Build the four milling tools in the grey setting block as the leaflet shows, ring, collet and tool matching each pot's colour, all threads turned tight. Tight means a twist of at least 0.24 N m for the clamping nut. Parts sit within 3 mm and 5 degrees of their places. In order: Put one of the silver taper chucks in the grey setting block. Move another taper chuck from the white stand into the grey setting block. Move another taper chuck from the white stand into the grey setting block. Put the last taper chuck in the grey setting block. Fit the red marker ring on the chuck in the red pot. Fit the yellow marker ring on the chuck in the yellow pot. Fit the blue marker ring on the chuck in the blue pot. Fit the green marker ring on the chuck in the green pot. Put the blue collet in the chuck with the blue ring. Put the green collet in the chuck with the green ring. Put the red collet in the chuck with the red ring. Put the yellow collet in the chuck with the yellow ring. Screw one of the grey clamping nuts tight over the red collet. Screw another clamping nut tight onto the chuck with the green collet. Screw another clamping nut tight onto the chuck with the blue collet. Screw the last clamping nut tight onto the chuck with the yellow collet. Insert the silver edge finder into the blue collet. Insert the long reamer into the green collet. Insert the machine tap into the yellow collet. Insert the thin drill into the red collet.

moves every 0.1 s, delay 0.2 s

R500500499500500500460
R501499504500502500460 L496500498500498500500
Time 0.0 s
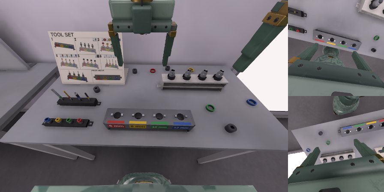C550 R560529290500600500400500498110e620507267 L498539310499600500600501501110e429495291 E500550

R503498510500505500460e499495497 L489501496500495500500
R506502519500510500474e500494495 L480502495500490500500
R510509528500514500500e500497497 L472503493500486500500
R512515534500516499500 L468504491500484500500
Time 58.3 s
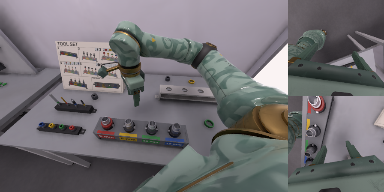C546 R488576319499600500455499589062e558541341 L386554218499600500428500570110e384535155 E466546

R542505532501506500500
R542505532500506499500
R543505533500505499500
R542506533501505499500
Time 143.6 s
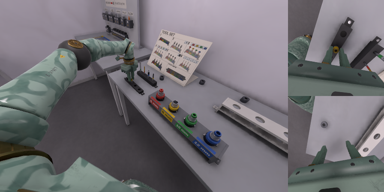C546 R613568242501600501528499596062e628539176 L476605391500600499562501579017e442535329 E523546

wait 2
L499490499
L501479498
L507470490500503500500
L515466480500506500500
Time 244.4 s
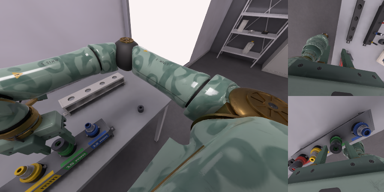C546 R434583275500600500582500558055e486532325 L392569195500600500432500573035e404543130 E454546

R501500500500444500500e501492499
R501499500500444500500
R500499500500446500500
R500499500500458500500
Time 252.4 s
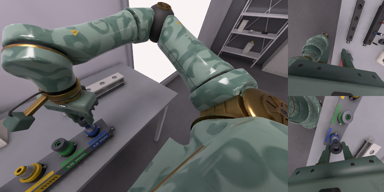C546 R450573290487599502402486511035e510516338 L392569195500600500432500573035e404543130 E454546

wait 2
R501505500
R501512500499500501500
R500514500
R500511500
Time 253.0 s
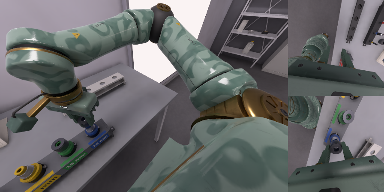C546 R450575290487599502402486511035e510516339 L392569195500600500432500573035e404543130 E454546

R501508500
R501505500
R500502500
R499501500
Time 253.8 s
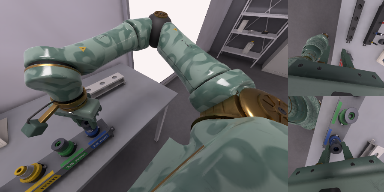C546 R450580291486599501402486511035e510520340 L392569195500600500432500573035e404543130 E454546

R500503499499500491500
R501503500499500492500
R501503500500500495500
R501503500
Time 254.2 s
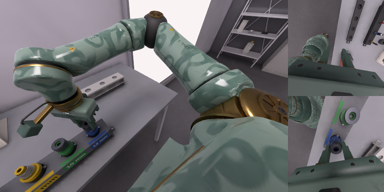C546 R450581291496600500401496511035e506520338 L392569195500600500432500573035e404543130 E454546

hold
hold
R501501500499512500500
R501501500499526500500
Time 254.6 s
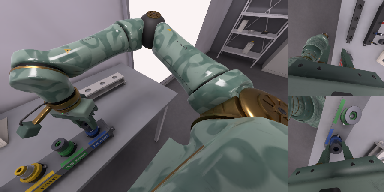C546 R450582291499600500401499511035e505520337 L392569195500600500432500573035e404543130 E454546

R501501499500540500500
R501501499500550500500
R501501499500554501500
R501501499500556501500
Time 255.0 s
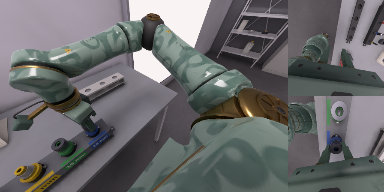C546 R450582291500600500415500552035e504521337 L392569195500600500432500573035e404543130 E454546

R501501500499556500500
R501501500499555500500
R501501499500555500500
R501501499500555500500
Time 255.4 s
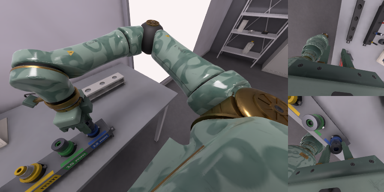C546 R450582291499600500469500595035e504525338 L392569195500600500432500573035e404543130 E454546

R501501499499555500500
R501501499499555500500
R501500499500555500500
R501500499499555500500
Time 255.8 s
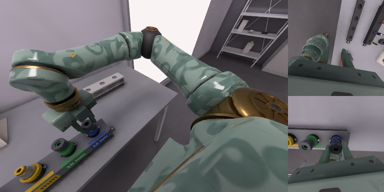C546 R450582291499600500556500583035e504529339 L392569195500600500432500573035e404543129 E454546

R501500499499555500500
R501500499500555500500
R501500498499555500500e498518500
R501500498499555500500
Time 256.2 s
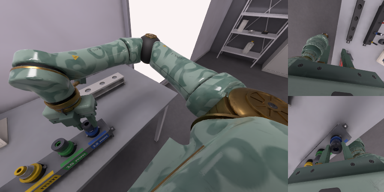C546 R450582291499600500599501517035e503534339 L392568195500600500432500573035e404543129 E454546

R501500499499555500500
R501500499499553500500
R501500499500543500500
R501500499500530500512
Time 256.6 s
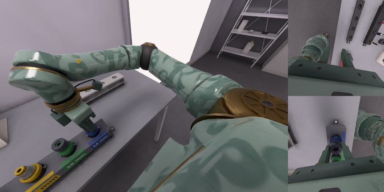C546 R450582291499600500580501440035e502540339 L392569195500600500432500573035e404543130 E454546

R501500499499516500500
hold
hold
R500500500500498500500
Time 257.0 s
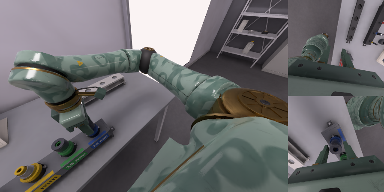C546 R450582291499600500553500415047e502544338 L392569195500600500432500573035e404543130 E454546

R500500499500487500500
R500500499500474500500
R501500500500460501500
R501500500501451501500
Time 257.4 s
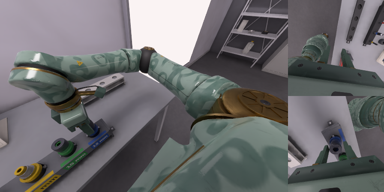C546 R450583290500600500563500423047e502544338 L392569195500600500432500573035e404543130 E454546

R501499500501446500500
R500499500500445500500
R500499500500445500500
R500499500500446500500
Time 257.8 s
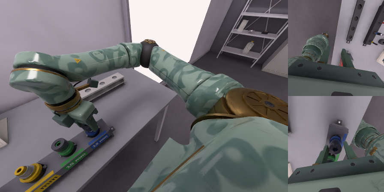C546 R450583290500600500599500485047e502538339 L392569195500600500432500573035e404543130 E454546

R501499500500446501500e502491500
R500500500500444501500
R501500500500444500500
R501499500500445500500
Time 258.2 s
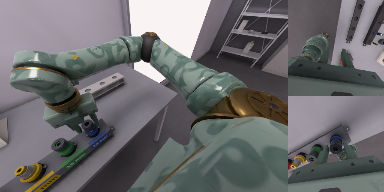C546 R450583290499600500579501561047e503532339 L392569195500600500432500573035e404543130 E454546

R500499500500445500500
R500499500500446501500
R500500500500445501500
R501500500500445500500
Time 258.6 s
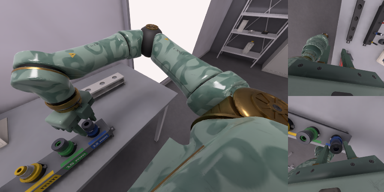C546 R450583291500600500509500600047e504527338 L392569195500600500432500573035e404543130 E454546

R501499500501446500500
R500499500500445501500
R500499500500445500500
R500499500500445500500
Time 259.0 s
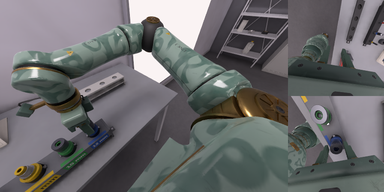C546 R450583291499600500434499575047e504523338 L392569195500600500432500573035e404543130 E454546

R500500500500446500500
R501500500500444500500
R501500500501444500500
R500499499500446500500
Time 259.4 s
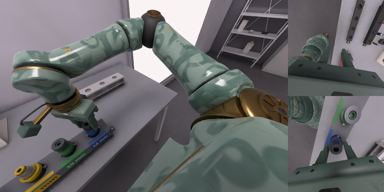C546 R450583291499600500400499503047e505519337 L392569195500600500432500573035e404543130 E454546

R500499499500445500500
R500499500500445500500
R501499500500445500500
R501500500500447500500
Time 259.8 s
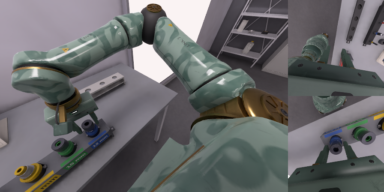C546 R450583290499600500423499437047e505516336 L392569195500600500432500573035e404543130 E454546

R501500500500457500500
R500499500501471501500
R500499500500485501500
R500500500500495500500
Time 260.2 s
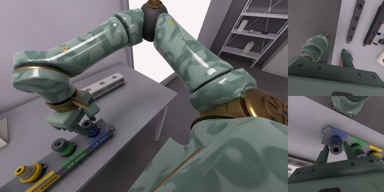C546 R450583291500600500491500400047e505514335 L392569195500600500432500573035e404543130 E454546

hold
R501500500500500500460
R501499500500500500460
R501499500500500500460
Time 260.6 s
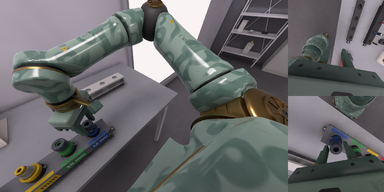C546 R450583291499600500499500400047e505514335 L392569195500600500432500573035e404543130 E454546

R500499500500500500490
R500499499500500500490
R500499499500500500490
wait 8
R500499499500513500500
R500499499500527500500
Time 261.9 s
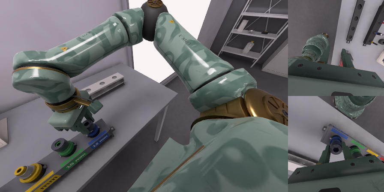C546 R450583290499600500500500400035e505514335 L392569195500600500432500573035e404543129 E454546

R500499499500540500500
R500499499500549500500
R500499499499554500500e501510504
R500499499499555500500
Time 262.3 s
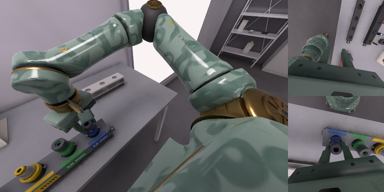C546 R450583290499600500457500410035e505514335 L392569195500600500432500573035e404543130 E454546

R501499499499555500500
R501499499499555500500
R501498499499555500500
R501498499500555500500
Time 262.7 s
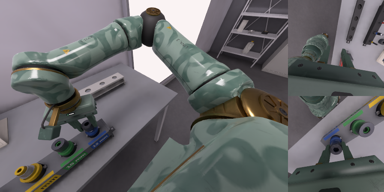C546 R450583290499600500405499469035e504518336 L392569195500600500432500573035e404543130 E454546

R501498499500555500500
R501498499499555500500
R501498499499555500500
R501498499499555500500
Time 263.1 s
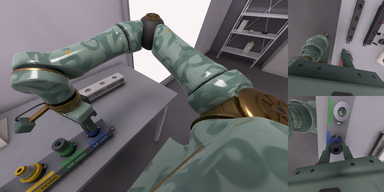C546 R450583290499600500413499549035e504521337 L392569195500600500432500573035e404543129 E454546

R501498499500554500500
R501498499500555500500
R501498499499555500500
R501498499499554500500
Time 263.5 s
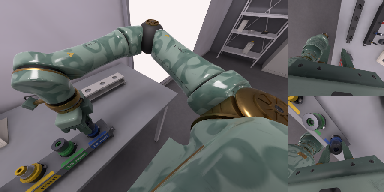C546 R450583291499600501475499597035e504524338 L392569195500600500432500573035e404543129 E454546

R501498498499554500500
R501498498499554500500
R501498498499555500500
R501498498499555500500
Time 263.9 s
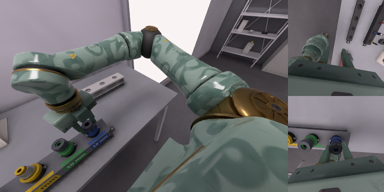C546 R450583291499600501553500585035e504528338 L392569195500600500432500573035e404543129 E454546

R501498498499555500500
R501498498499555500500
R501498498499554500500e497518500
R501498498499555500500
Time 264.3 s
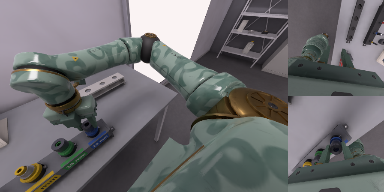C546 R450583291499600501598501520035e503533339 L392569195500600500432500573035e404543129 E454546

R501498499499555500500
R501498499499552500500
R501498498499542500500
R501498498499530500512
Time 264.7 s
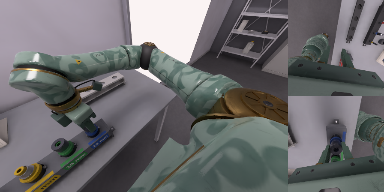C546 R450583291499600501582501442035e502540339 L392568195500600500432500573035e404543129 E454546

R501498498499515500500
hold
R500500499
R500500500500498499500
